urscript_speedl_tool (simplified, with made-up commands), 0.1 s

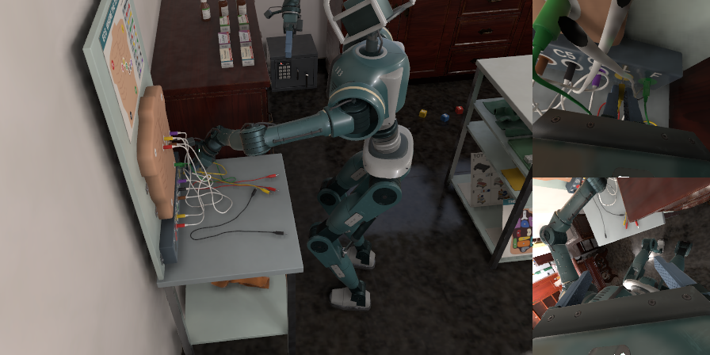R 43 851 1585, -10 80 -59, 3 59 80, 110. L -350 1217 1370, -68 73 -7, -10 0 100, 11. Base. Camera 2028, -3 68 73, 100 4 0

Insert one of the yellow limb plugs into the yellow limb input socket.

right: speedl(in_tool([0.000, 0.000, 0.000, 0.00, 0.00, 0.00]), a=5)
right: rq_move(0)
left: speedl(in_tool([0.016, 0.000, 0.017, 0.00, 0.00, 0.00]), a=5)
left: rq_move(255)
set_base([0.000, 0.000, 0.00])
